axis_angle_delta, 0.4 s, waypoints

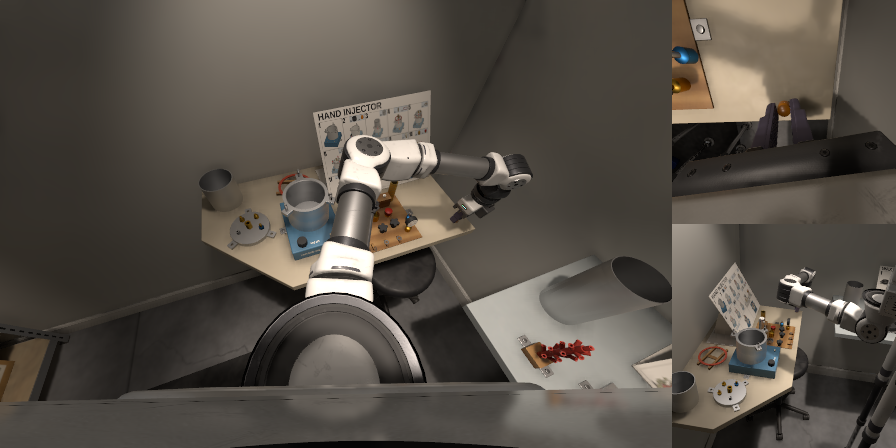R 668 -400 47, 15 7 -99, 47 -88 1, 17. Base. Head -1 55. Camera 242 -1 626, 57 -1 -82, -2 -100 0

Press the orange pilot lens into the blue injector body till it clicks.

position: -0.9 6.2 4.9; rotation: 0.98 -0.18 -0.03 0.5; gripper: 0.0
base: 0.0 0.0 0.0
head: -0.1 0.0
